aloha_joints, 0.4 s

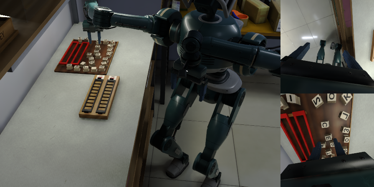R joints 110 29 91 101 75 77 17, 137 -641 912, 1 0 -100, -59 81 -1, 40. L joints 122 35 -96 104 -61 97 -111, 398 121 1069, 0 0 -100, 0 -100 0, 110. Torso joints 318. Base. Camera 1226 565 1790, -61 -49 -62, -62 78 -1
[2.136, 0.616, -1.669, 1.810, -1.068, 1.685, -1.941, 1.00, 1.924, 0.499, 1.584, 1.754, 1.303, 1.342, 0.289, 0.37, 0.318, 0.000, 0.000, 0.000]

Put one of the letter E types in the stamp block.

[2.136, 0.615, -1.670, 1.808, -1.068, 1.686, -1.941, 1.00, 1.888, 0.497, 1.650, 1.774, 1.344, 1.288, 0.291, 0.32, 0.318, 0.000, 0.000, 0.000]
